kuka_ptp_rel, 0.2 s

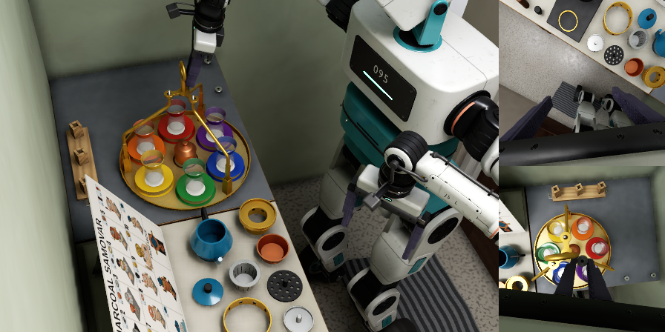R joints 131 69 -119 119 94 -88 75, 424 -348 273, 21 -12 -97, -47 -88 0, 21. L joints 106 66 -87 136 107 -97 97, 300 241 258, 0 0 -100, 43 -90 0, 128. Torso joints 387. Base. Camera 957 722 1352, -36 -53 -76, -86 51 5

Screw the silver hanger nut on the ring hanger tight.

R: PTP_REL {A1 -1.15, A2 4.40, A3 2.17, A4 -0.26, A5 1.00, A6 1.63, A7 -23.25}
R: GRIP(36.5)
L: PTP_REL {A1 -0.06, A2 0.04, A3 -0.04, A4 -0.07, A5 -0.06, A6 0.02, A7 -0.12}
